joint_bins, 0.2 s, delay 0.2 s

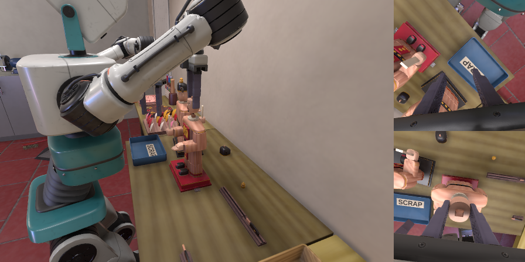R joints 131 30 -105 103 -55 89 82, 392 -108 308, 0 0 -100, -24 -97 0, 43. L joints 109 29 -85 124 -68 93 -44, 305 76 237, 0 0 -100, -65 76 0, 57. Torso joints 337. Base. Camera -1 -704 518, 52 75 -41, 83 -56 1

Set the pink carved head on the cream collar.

126 129 127 130 126 126 128 66 128 128 128 128 128 128 128 113 128 128 128 128
